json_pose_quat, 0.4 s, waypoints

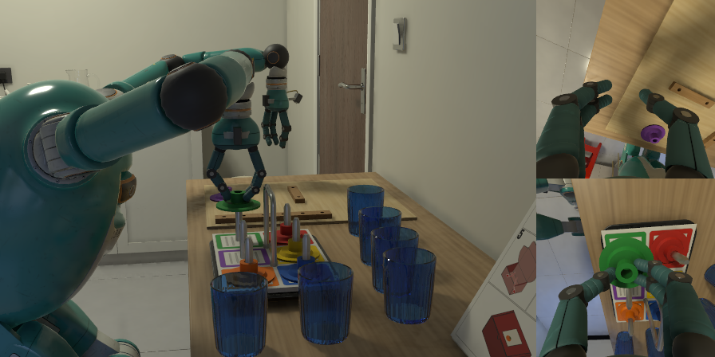R 383 -172 128, 0 2 -100, 100 -1 0, 21, tips 0 -20 145, 12 19 147, -12 18 146. L 547 421 122, 1 0 -100, 36 -93 1, 37, tips 0 28 146, 12 -27 147, -12 -27 147. Base. Camera 289 -1390 436, 12 97 -22, 99 -13 -1
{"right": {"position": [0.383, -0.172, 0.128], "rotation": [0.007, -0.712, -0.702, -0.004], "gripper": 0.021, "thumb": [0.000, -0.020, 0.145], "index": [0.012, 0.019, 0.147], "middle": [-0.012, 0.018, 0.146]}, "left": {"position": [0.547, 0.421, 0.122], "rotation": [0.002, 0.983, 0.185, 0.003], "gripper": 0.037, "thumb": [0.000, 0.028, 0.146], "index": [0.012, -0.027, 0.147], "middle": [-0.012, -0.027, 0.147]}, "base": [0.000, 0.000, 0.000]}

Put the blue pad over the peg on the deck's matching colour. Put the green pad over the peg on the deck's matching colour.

{"right": {"position": [0.383, -0.173, 0.083], "rotation": [0.007, -0.712, -0.702, -0.007], "gripper": 0.006, "thumb": [0.000, -0.012, 0.143], "index": [0.012, 0.011, 0.145], "middle": [-0.012, 0.013, 0.145]}, "left": {"gripper": 0.038, "middle": [-0.012, -0.027, 0.146]}}
